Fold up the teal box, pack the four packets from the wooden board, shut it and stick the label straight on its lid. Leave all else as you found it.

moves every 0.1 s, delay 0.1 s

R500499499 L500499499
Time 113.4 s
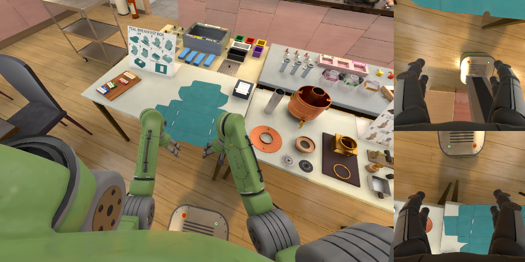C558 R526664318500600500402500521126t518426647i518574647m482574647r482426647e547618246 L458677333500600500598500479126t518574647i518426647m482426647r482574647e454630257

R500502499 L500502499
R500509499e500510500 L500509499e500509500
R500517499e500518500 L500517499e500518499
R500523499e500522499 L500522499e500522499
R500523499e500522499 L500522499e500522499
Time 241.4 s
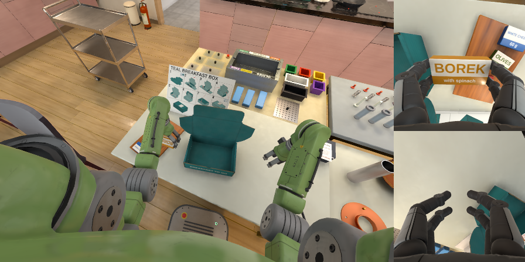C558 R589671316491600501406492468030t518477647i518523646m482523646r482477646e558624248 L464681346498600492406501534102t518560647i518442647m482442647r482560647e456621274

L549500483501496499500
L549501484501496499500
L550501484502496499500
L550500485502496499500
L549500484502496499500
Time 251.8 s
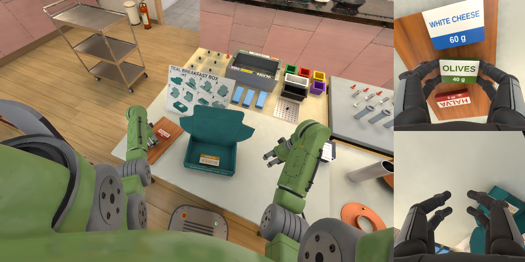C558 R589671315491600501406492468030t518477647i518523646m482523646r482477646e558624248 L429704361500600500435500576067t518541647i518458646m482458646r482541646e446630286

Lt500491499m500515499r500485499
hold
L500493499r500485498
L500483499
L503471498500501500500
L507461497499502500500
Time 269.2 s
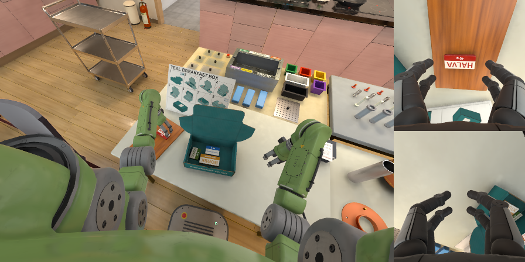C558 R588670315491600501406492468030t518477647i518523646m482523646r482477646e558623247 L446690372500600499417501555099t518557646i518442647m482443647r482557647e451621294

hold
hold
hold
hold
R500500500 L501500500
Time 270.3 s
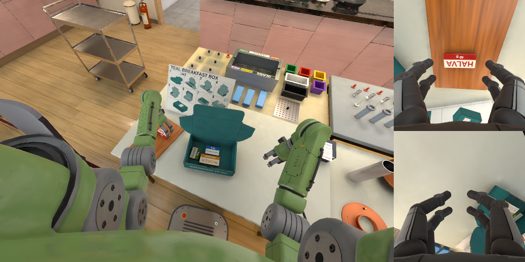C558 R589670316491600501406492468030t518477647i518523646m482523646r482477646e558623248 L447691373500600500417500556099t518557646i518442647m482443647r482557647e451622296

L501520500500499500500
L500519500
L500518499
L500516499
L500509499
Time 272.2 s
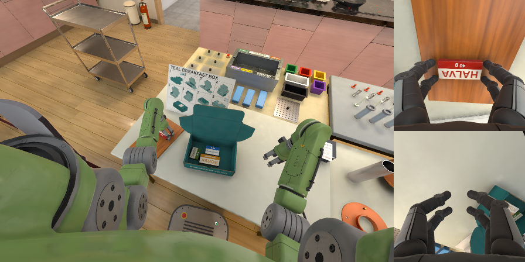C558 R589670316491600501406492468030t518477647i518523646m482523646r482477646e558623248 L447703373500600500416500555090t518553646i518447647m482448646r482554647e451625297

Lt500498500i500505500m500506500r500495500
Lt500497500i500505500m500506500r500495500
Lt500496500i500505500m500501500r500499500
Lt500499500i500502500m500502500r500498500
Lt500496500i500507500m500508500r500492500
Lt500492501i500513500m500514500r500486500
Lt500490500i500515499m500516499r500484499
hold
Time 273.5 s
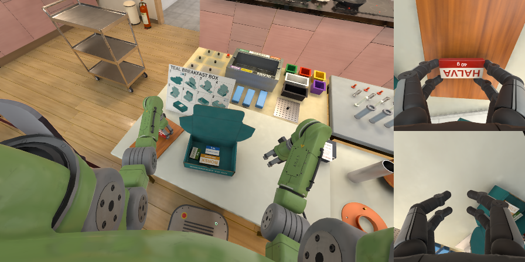C558 R589670315491600501406492468030t518477647i518523646m482523646r482477646e558623248 L447696372500600500417500556080t519552646i518456646m482458646r482540646e451624295

L500461485498514500500
Re500499501 L500474473496524500500i500511500m500509500r500500501e501501484
L502485465494531499500
L506489463494534499500
L516491465495532499500
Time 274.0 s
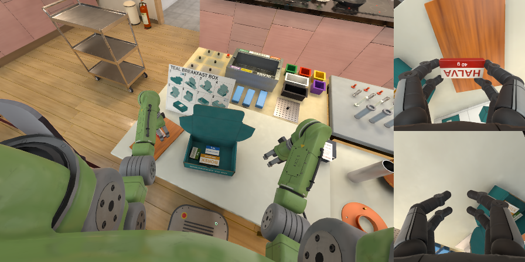C558 R589670316491600501406492468030t518477647i518523646m482523646r482477646e558622248 L448683358499600494450505587080t519552646i518456647m482459647r482540647e452624285

L530493468496528499500
L541496474498522499500
L548498481500514499500
L550499486501510499500
L550500488501508499500
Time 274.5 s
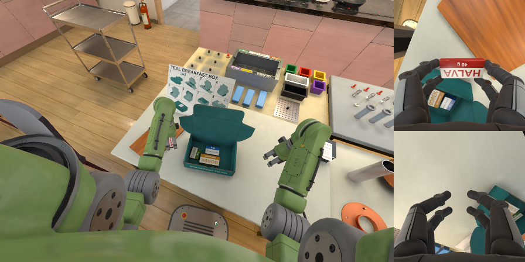C558 R589670316491600501406492468030t518477647i518523646m482523646r482477646e558622249 L470681346497600493484507599080t519552646i518456647m482459647r482540647e457624275

L550500488501507499500
L551500488501507498500
L550500488501507498500
L550500488501508498500
L550500488501508499500
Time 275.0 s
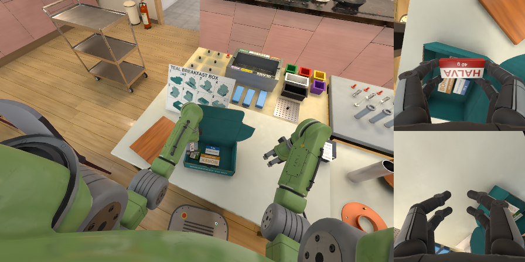C558 R589670316491600501406492468030t518477647i518523646m482523646r482477646e558622248 L495681340498600495497505600080t519552646i518456647m482459647r482540647e462624274

L550499488502507499500
L550499488502507498500
L550499488501507498500
L549500488501507498500
L548500489502508498500
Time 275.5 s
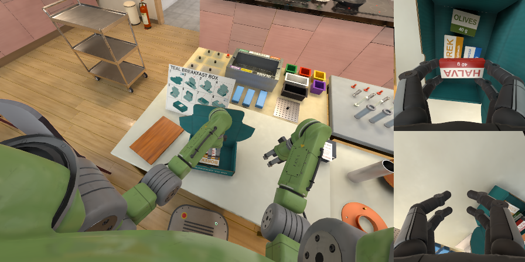C558 R589670316491600501406492468030t518477647i518523646m482523646r482477646e558622248 L523681334499600498511502599080t519552646i518456647m482459647r482540647e472623277

L541502491502507498500i501510499m501509499r501499499
L528506493501504499500
L514506496500502499500
L504503498
hold
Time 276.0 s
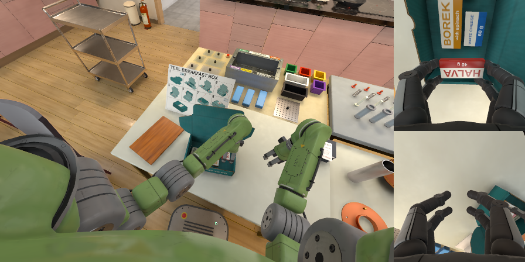C558 R588670316491600501406492468030t518477647i518523646m482523646r482477646e557622248 L539684331500600500520500598080t519552646i518456647m482459647r482540646e481621280

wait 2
Li501510499m501509499r501500500
R499499499
hold
Li501510499m501509499r501500500
Li501510499m501509499r501500500
Li501510499m501509499r501500500
Li501510499m501508499r501500500
L499500499i501510499m501508499r501500500
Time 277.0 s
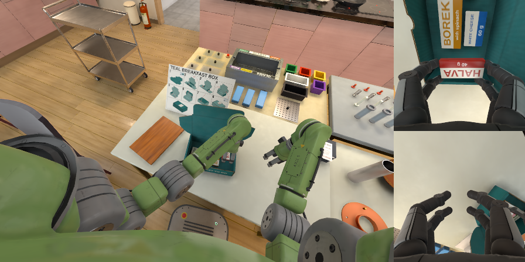C558 R588670316491600501406492468030t518477647i518523646m482523646r482477646e558622248 L539684331500600500520500598080t519552646i518456646m482459647r482540646e481622280

R499499499 L499508497500501500500i501510499m501509499r501500500
L499518496500503500500i501510499m501509499r501500500
L499529497i501510499m501509499r501500500
L499535498i501510499m501509499r502500500
L499530499i502510499m502509499r502500500
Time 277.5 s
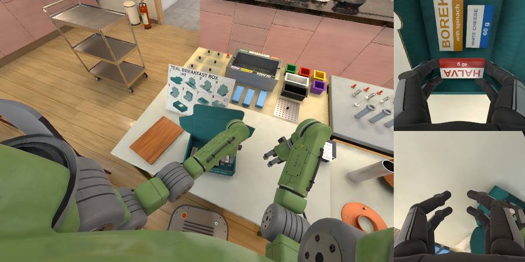C558 R588670316491600502406492468030t518477647i518523646m482523646r482477646e558622248 L539694330500600499522501597080t519552646i518456646m482459647r482540646e481624279

L499522499i502510499m502509499r502500500
L499516499t499488501i502510500m502509499r502500500
L499513499i502510500m502508499r502500500
L499507500i502510499m502508499r502500500
Lt499488500i502510499m502508499r502500500
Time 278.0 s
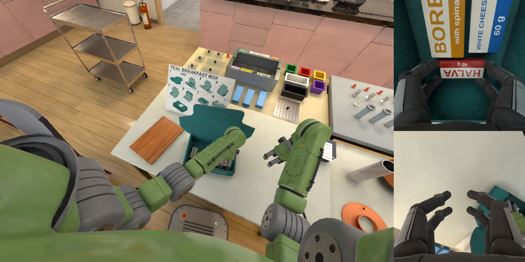C558 R588670316491600502406492468030t518477647i518523646m482523646r482477646e557622248 L539705330500600500522500597080t519552647i518456647m482459646r482540646e482628280

Li502510499m502509499r502500500
Li502510499m502509499r502500500
Lt499491500i501508499m501506499r501500500
Lt500497500i500503500m500502500
Lt500501500i500499500m500499500
Lt500501500i500499500m500499500r500502500
Lt500502500i500498500m500498500r500503500
Lt500502500i500498500m500497500r500504500
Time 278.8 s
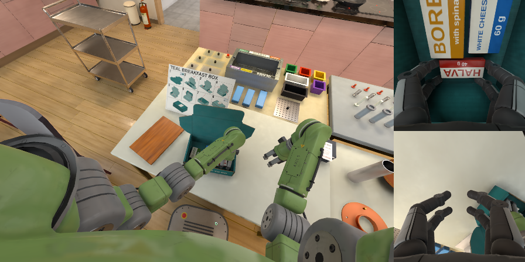C558 R588670316491600501406492468030t518477647i518523646m482523646r482477646e557622248 L539705330500600500522500597084t519554646i518455646m482458646r482540646e482628280

Lt500505500i500493500m500493500r500508500
Lt500507500i500489500m500487500r500514500
Lt500503500
Lt500499500r500508500
Lt500496500m500497500
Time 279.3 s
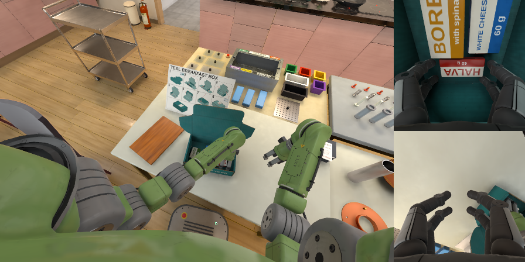C558 R588670316491600501406492468030t518477647i518523646m482523646r482477646e557622248 L539705330500600500522500597100t519561646i518445647m482446647r482554647e482628280

hold
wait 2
L499498499
L499491499
L499484499
L499480499
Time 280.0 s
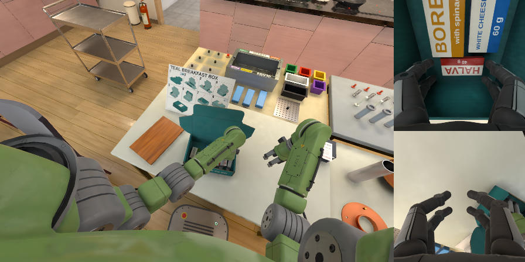C558 R588670316491600501406492468030t518477647i518523646m482523646r482477646e557622248 L539701330500600500522500597098t519557646i518443647m482443647r482556647e481627279

L500481499
L499489500
L499496500
hold
hold
R498497504500495500500 L499488499t500493500i500506500m500506500r500495500
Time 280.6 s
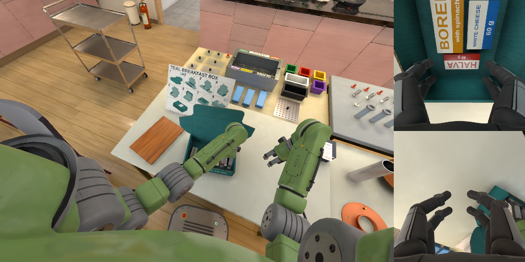C558 R588670316491600501406492468030t518477647i518523646m482523646r482477646e558622248 L539696330500600500522500598098t519557646i518443647m482443647r482556647e481626279

R496495509500490500500 L499475499t500488500i500511500m500511500r500489500
R496493512500488499500 L495464501500499500500t500488500i500512500m500512500r500488500
R496493514500487499500 L488459502500498500500i500512500m500512500r500488500e494491498
R496493515500486500500 L471468505500494500500t500496500i500512500m500512500r500488500e485498495
R496493514499485500500e505495516 L456482508500490500500t500497500i500512500m500512500r500488500e477502492
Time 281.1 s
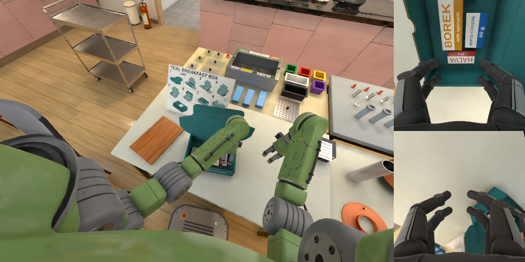C558 R587668321492600500413492452030t518477647i518523646m482523646r482477646e559620253 L537682330501600500521500598073t519544646i518455646m482456647r482544647e479623278

R495493514499485499500e504497516 L448490509500489501500t500495500i500512500m500512500r500488500e475502491
R495493515500486499500e502499509 L447491509499489501500t500492500i500512500m500512500r500488500e477499491
R496493514500486500500 L448490510499489500500t500488500i500511500m500511500r500489500
R496493515500486500500 L448490510500489501500t500488500i500505500m500505500r500494500
R497492515500486499500 L449491509500488501500t500488500i500504500m500504500r500496500
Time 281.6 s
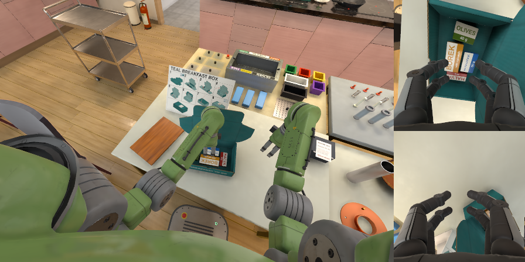C558 R586666329493600496429492430030t518477647i518523646m482523646r482477646e561618262 L511677335501600500501500600046t519535647i518473647m482473647r482527647e466624273

R497493514500486499500 L449491509500488501500t500498500i500506499m500506499r500494499
R496493514500486500500 L448490509500489501500t500499500i500502500m500502500r500499500
R496493514500486500500 L449490510500490501500t500498500i500501500m500501500r500498500
R496492514500486500500 L451489513500492501500t500493499i500505499m500505499r500494499
R496493514500486499500 L455487519499496501500t499500500i500499500m500499500r500501500
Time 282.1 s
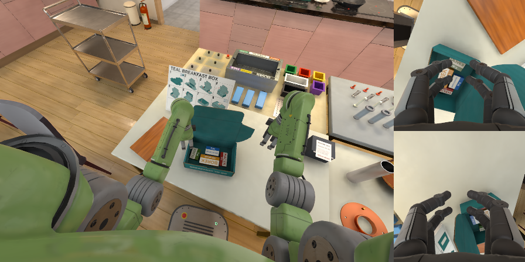C558 R584662338495600493453491412030t518477647i518523646m482523646r482477646e563612271 L481671342501600500478500598031t519525646i518478646m482478646r482521647e457622270

R497493515500486499500 L464485529498505501500t499500500
R497493514499486500500 L475483539497515501500
R497494513499487500500e500486513 L484482545496522501500t500499500e501493528
R498495511500489500500 L491482546496524500500
R498496505 L495484538495521500500
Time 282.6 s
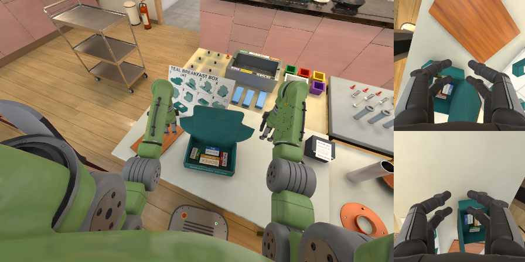C558 R582659346498600490477490403030t518477647i518523646m482523646r482477646e563606279 L465663361500600495501505600030t518523646i518478646m482478646r482522646e457615292

R499498500 L497487527498515500500
L499493512500508500500
hold
hold
R500499499500499500500
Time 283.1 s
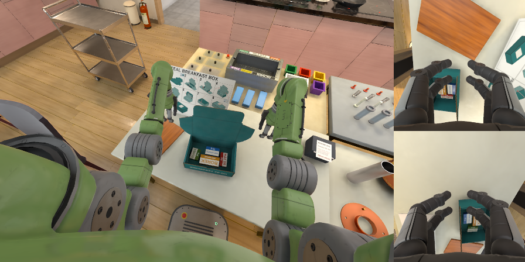C558 R582658347498600491480490403030t518477647i518523646m482523646r482477646e563606278 L464658371499600491520509598029t518523646i518478646m482478646r482522646e458611301

R500500500
hold
hold
L500499499
hold
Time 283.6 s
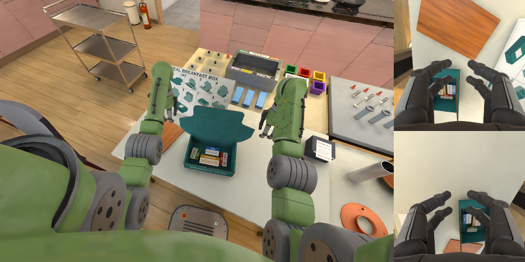C558 R582659347498600490481490402030t518477647i518523646m482523646r482477646e563605279 L464658371498600491519509598029t518523646i518478646m482478646r482522646e458611300

R501499497
R501499498
R500499499
hold
hold
R491499500t500501500i500499500r500501500 L509499496500499500500r500499500
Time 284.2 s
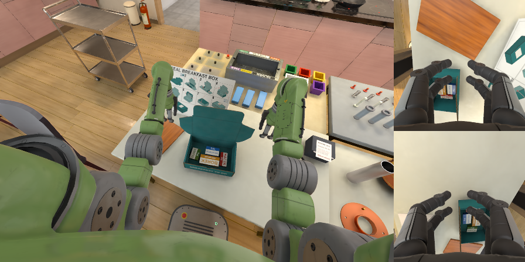C558 R582658347498600491481490402030t518477647i518523646m482523646r482477646e563605279 L464658371499600491519509598029t518523646i518478646m482478646r482522646e458611301

R482499502t500505499i500494499m500495499r500506499 L518499494500498500500t500496500i500505499m500506499r500494499
R478499502t500502500i500498500m500499500r500502500 L522499493500498500500t500499500i500501500m500501500r500498500
R476499503501501500500t500502500i500498500m500498500r500502500 L522498493501498500500t500499500i500502500m500502500r500498500
R476499503t500505498i500493498m500493498r500506498 L523499493501498500500t500495498i500507498m500507498r500493498
R476499503t500501500i500499500m500499500r500501500 L523499493500497500500t500499500i500501500m500501500r500499500
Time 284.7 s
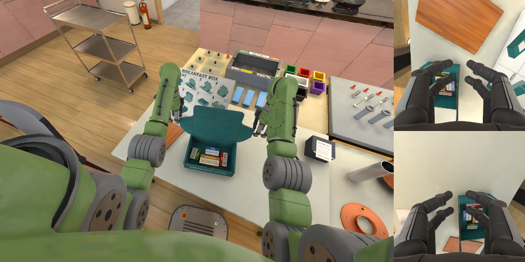C558 R573658349498600491480491402024t518480646i518520646m482521646r482480646e559606279 L473658368498600491516509598026t518521646i518480646m482480646r482519646e461611299

R477499503t500499501i500501501m500501501r500499501 L522499493500497500500t500496500i500505499m500505499r500495499
R480499503 L519499494500498500500t500502501i500497501m500496501r500504501
R488499501 L511499496i500497501m500497501
Ri500501500 L504499498r500504501
hold
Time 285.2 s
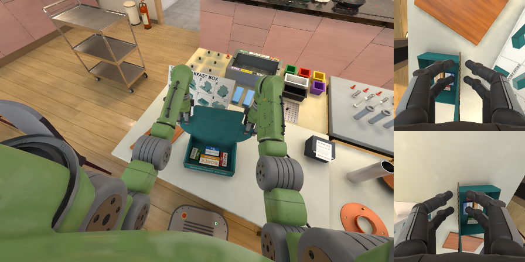C558 R562658350498600491480491402023t518480647i518519647m482520647r482481647e555607280 L484658366498600492513509599022t518519646i518481646m482481646r482519646e465610297

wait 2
R500499499
Rt500506500i500495500m500495500r500505500 Lt500496500i500504500m500504500r500495500
hold
Rt500506500i500495500m500495500r500505500 Lt500496500i500504500m500504500
Rt500506500i500495500m500495500r500505500 Lt500496500i500504500m500504500r500495500
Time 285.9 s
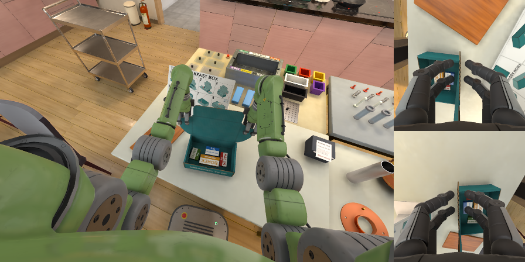C558 R562658350498600491480491402016t518485647i518517647m482517647r482484647e555607280 L484658366499600491513509599019t518517646i518483646m482483646r482516646e465610297

Rt500506500i500495500m500495500r500505500 Lt500496500i500504500m500504500r500495500
Rt500506500i500495500m500495500r500505500 Lt500496500i500504500m500504500r500495500
Rt500506500i500495500m500495500r500506500 Lt500496500i500504500m500504500r500495500
Ri500495500m500495500r500506500 Lt500496500i500504500m500504500r500495500
Rt500501499i500499500m500494500r500505500 Lt500496500i500504500m500504500r500495500
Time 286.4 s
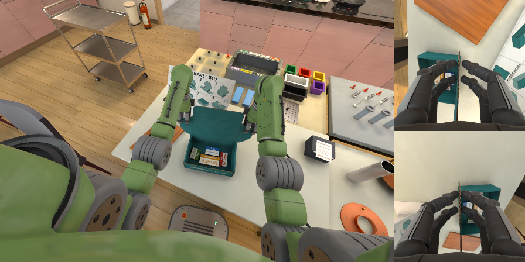C558 R562658350498600491480491402001t518493648i518510647m482510647r482491647e555607280 L484658366499600491513509599006t518510646i518489646m482489646r482509647e465610297

Rt500508496i500489495m500490495r500509495 Lt500496500i500504500m500505500r500496500
Rt500521488i500473484m500474484r500526484 Lt500496500i500499500m500499500r500499500
Rt500531479i500460470m500461470r500539470 Lt500495498i500509496m500509496r500490495
Rt500532477i500458467m500459467r500541467 Lt500484491i500526485m500527485r500473484
Rt500531478m500459468r500540468 Lt500474482i500540471m500540471r500461470
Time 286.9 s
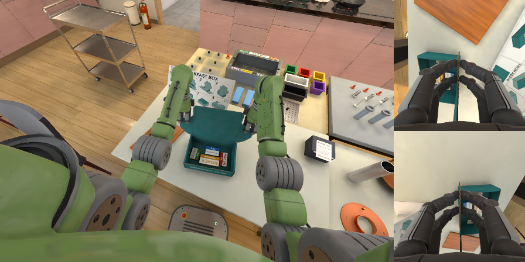C558 R562658350498600491480491402000t518496646i518508646m482507646r482495646e555607280 L484658366499600491513509599000t518506646i518491646m482491646r482506647e465610297

R499498496502504500500t500530479r500539469 L500499496502496500500t500472480i500542468m500542467r500458466
R497499491504511500500 L500499491504490499500i500541469m500541468r500459467
R495500486506517499500 L499500486505484498500
R493500483507522500500 L500500482507480497500
R492501482508524500500 L500501481508478497500
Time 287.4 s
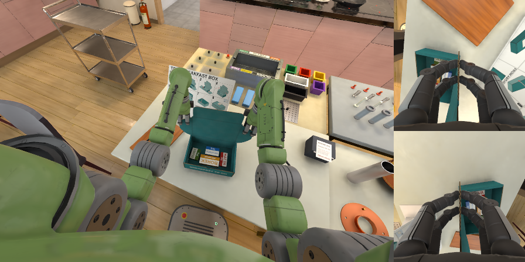C558 R561658347498600498462498408000t518496646i518508646m482507646r482495646e554613271 L483658362501600498495502600000t518504645i518492645m482493646r482505646e462613288

R491502482508525500500 L501502481507477497500
R491502483508526501500 L502502482507477497500
R491502483508526501500 L502502482507478497500
R491502484507525501500 L503502483507477496500
R491502486507525503500 L503502484506476495500
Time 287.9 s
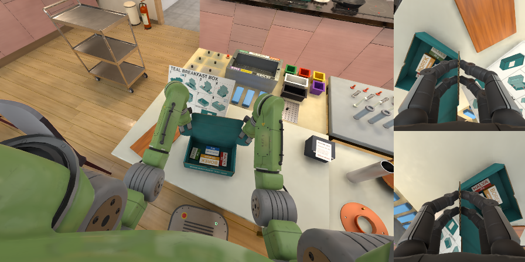C558 R558659338502599514424510436000t518496646i518507646m482507646r482495646e551624256 L483659353503599513453490588000t518505645i518493645m482493646r482505646e459618272

R490503488507525504500 L504503486505476494500
R490504490507525505500 L506503488504476493500
R490504492507526506500 L507504489504475492500
R489504493507525506500 L507504489504475492500e494506481
R489504492507525506500e498509482 L506503488504475492500e494506482
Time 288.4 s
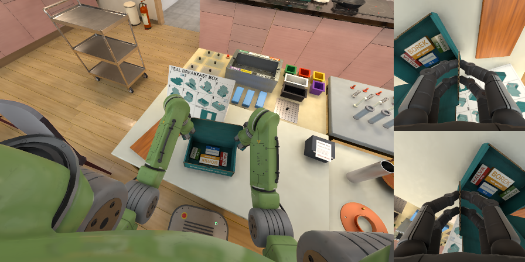C558 R553661334504597525402509480000t518496646i518508646m482507646r482495646e550632247 L486661348506597524418491556000t518505645i518493645m482493646r482505646e456621262

R489503492507525507500e499501488 L506503488504475492500e494506482
R490503492506523506500 L506503489504477492500
R492504493506520505500 L505503491503480493500
R494506492508514503500 L503505490506486495500
R495510487512506500500 L500510487511494496500
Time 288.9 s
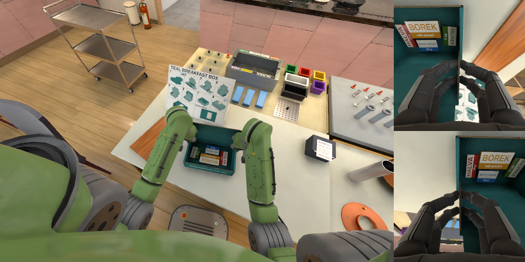C558 R549661331506594532402500519000t518496646i518507646m482507646r482495645e550633240 L489661343507594532402500520000t518505645i518493645m482493646r482505646e453621255

R496513483515501497500 L497513484515499496500
R497516481518499496500 L496515481518501497500
R497517483518499496500 L496516482518501497500
R498517485517499496500 L497516485517501497500
R498513489513499497500 L498512491513501498500
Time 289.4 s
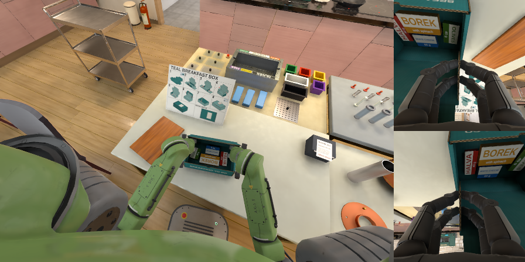C558 R547669324512580559403498523000t518496646i518507646m482507646r482495645e555637211 L488669336512580559401503516000t518505645i518493645m482493646r482505646e438625232

L499505496
L500501500502500500500
hold
hold
R500500500501500500500
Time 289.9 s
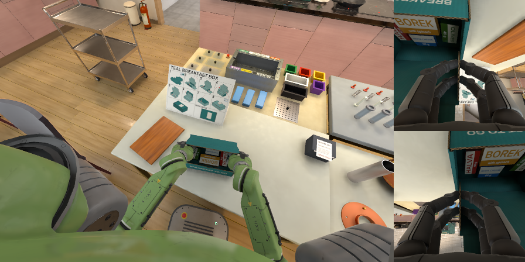C558 R547671321513575565402498522000t518496646i518508646m482507646r482495645e557637207 L487672334513574566402502517000t518505645i518493645m482493646r482505646e436625229

hold
L501499499
hold
L501499500
hold
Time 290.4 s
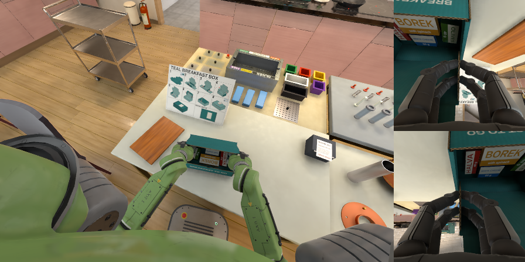C558 R547671321513575565402498522000t518496646i518508646m482507646r482495646e557637207 L488671334513574566401502517000t518505645i518493645m482493646r482505646e436625229

hold
Lt501479487i500532480m500533478r500467478
R500500500 L500498499t500492496i500512494m500512494r500488494
Re500499499 L500498498t500501500i500500501m500499500r500501500e499505499
Lt500501500i500499500e499506499
L500498499t500501500i500498500m500499500r500501500
Re500499499 L500497497t500501499i500498499m500498499r500501499e498503499
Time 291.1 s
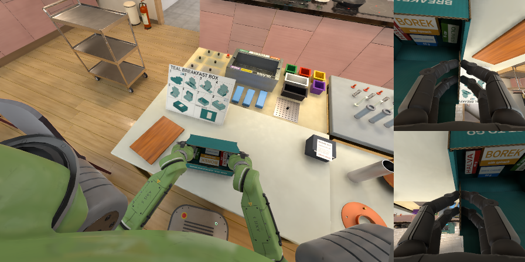C558 R547671322513575565402498522000t518496646i518508646m482507646r482495646e557636207 L487670333513574566401502517002t518509646i518491646m482491646r482508647e435626229

Re500498499 L499491491t500504499i500494500m500495500r500506499e493503496
Re500498499 L498483482t500512499i500488500m500489500r500514499e487499493
Re500498499 L498476471497500501500t500519500i500483501m500484501r500520499e480497495
L501472463494501502500t500520501i500481501m500481501r500520501
L506470460491502503500t500518501i500480501m500480501r500518501
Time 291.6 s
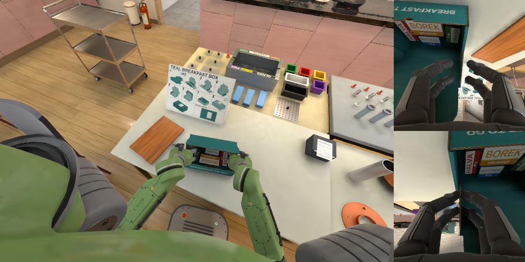C558 R547671322513575565402498522000t518496646i518508646m482507646r482495645e557635207 L487661324513576564402502517031t518525646i518478646m482478646r482524646e429625227

Re500504500 L513468463488502504500t500516501i500481501m500481500r500517501
L523466474488501504500t500516500i500481500m500481500r500517500
L532464487489500503500t500517500i500481500m500481500r500518500
L539467499490500502500t500517500i500481500m500481500r500519500
L540473508492500502500t500514500i500485500m500485500r500516500
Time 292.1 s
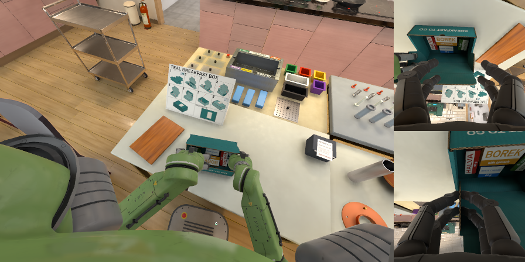C558 R547670321513575565402498522000t518496646i518508646m482507646r482495645e557636207 L498643309510587548402500519087t518552647i518449647m482449647r482550647e430621241

Rt500530480i500459469m500459467 L534483513495500501500i500491499m500491499
L525492514497501500500
L512497509
Lm500499500
L499500500500500500500
